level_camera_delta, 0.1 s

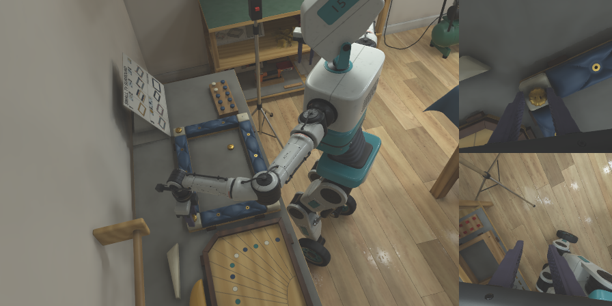R 274 1064 1460, -1 100 0, 92 1 -39, 44. L -266 1180 667, 0 100 0, 8 0 100, 40. Base. Camera 1242, -8 76 64, 99 10 0

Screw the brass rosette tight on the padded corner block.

R500500500 L500500500500447500500 B500500500
